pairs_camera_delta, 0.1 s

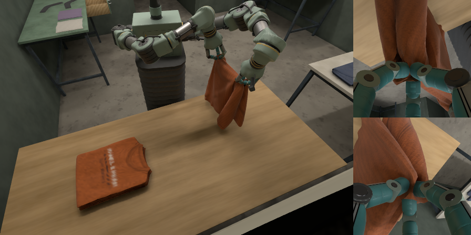R 223 -329 913, 43 42 80, 83 -54 -17, 4, tips 0 -12 145, 2 4 146, -13 3 143. L 304 -167 779, 2 25 97, -94 33 -6, 3, tips 0 5 145, 6 -7 147, -12 -6 143. Base. Camera 893, -2 -61 -79

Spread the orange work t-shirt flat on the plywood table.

R: position x=+2 y=-1 z=+1 rotation rx=+0.1 ry=+0.2 rz=+0.0 grip=+22 thumb thumb_x=+0 thumb_y=+25 thumb_z=-16 index index_x=-31 index_y=-21 index_z=-33 middle middle_x=+28 middle_y=-12 middle_z=-21 | L: position x=+2 y=+0 z=+0 rotation rx=+0.0 ry=+0.0 rz=+0.0 grip=+26 thumb thumb_x=+0 thumb_y=-25 thumb_z=-19 index index_x=-33 index_y=+23 index_z=-33 middle middle_x=+27 middle_y=+14 middle_z=-21 | base forward=+0 left=-1 turn_left=+0.0
